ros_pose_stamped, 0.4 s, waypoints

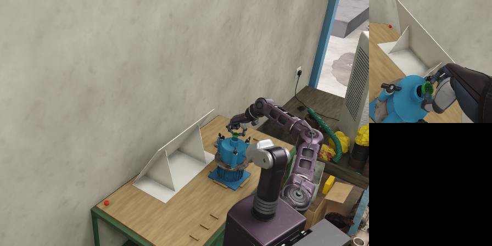R 569 -408 248, 2 1 -100, 90 44 3, 13, tips 14 21 91, 14 56 92, 6 37 54, -8 35 48, -18 34 44. Base. Camera -433 675 1238, 66 -52 -54, -60 -80 5
pose: {position: {x: 0.5694, y: -0.4083, z: 0.2475}, orientation: {x: 0.528, y: 0.849, z: 0.011, w: 0.006}}
gripper: {position: 0.0129}
thumb: {thumb_x: 0.0139, thumb_y: 0.0209, thumb_z: 0.0909}
index: {index_x: 0.0144, index_y: 0.0559, index_z: 0.0922}
middle: {middle_x: 0.0055, middle_y: 0.0371, middle_z: 0.0539}
ring: {ring_x: -0.0081, ring_y: 0.0354, ring_z: 0.0483}
little: {little_x: -0.0180, little_y: 0.0341, little_z: 0.0440}
base: {forward: 0.0000, left: 0.0000, turn_left: 0.000}

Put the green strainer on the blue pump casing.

pose: {position: {x: 0.5696, y: -0.4071, z: 0.2433}, orientation: {x: 0.529, y: 0.849, z: 0.015, w: 0.003}}
gripper: {position: 0.0000}
thumb: {thumb_x: 0.0134, thumb_y: 0.0239, thumb_z: 0.0889}
index: {index_x: 0.0154, index_y: 0.0493, index_z: 0.0897}
middle: {middle_x: 0.0055, middle_y: 0.0371, middle_z: 0.0538}
ring: {ring_x: -0.0081, ring_y: 0.0346, ring_z: 0.0490}
little: {little_x: -0.0178, little_y: 0.0342, little_z: 0.0440}
base: {forward: -0.0001, left: -0.0001, turn_left: 0.000}
